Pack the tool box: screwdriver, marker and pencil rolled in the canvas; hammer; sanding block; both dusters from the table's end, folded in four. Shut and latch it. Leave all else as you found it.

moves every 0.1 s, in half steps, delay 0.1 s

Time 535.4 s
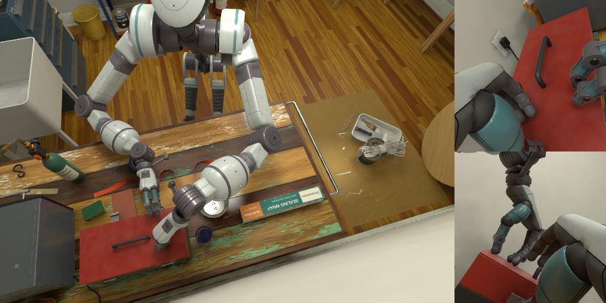C563 R425749314522557421516418445070t521513653i530603655m506603654e319756443 L442745290500600500570500572040t521472653i529411654m506411654e537729383

R502502493
Rt500502500 L499514498500500500500i501500501
hold
hold
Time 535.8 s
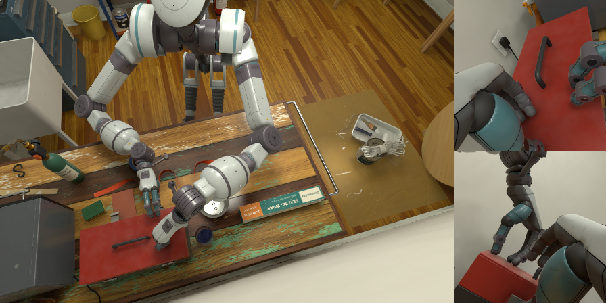C563 R425749314522558421516418445071t521512653i530603655m506603654e319756443 L442745289500600500570500572041t522473654i530412655m506411654e536729383

R501504492t501503500
R501504489 L500516500
R502504486 Lt501503500i500499500
R503506485e504500492
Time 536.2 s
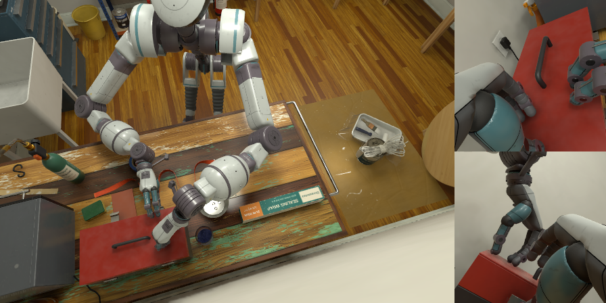C563 R425749314522558422516418444072t521511653i530603655m506603654e319756442 L442745290500600500570501572041t522473654i530412655m506411654e537729383

R503506485t501505501e505500494
R502506483e509506496 Li501500499
Rt501506501e509510498
R502508486t501507501
